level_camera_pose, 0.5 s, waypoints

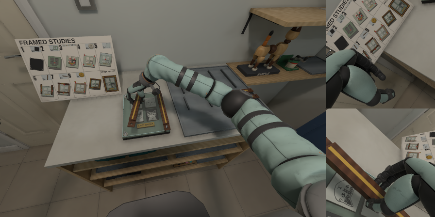R -107 416 389, 0 100 -1, -100 0 7, 23, tips 13 21 104, 19 56 106, 5 57 105. L -508 336 199, 0 100 0, -5 0 -100, 11, tips 13 -23 104, 13 -56 105, 6 -36 62. Base. Head -12 42. Camera 513, 2 76 65, 100 -3 0
R473604347500600499400500507023t500500500i500500500m500500500 L373584300500600500495500400011t500500500i500500500m500500500 B500500500 E500500

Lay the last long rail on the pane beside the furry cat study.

R458609344500600500402500482008t502521494i499488497m500490497 L373584300500600500495500400010
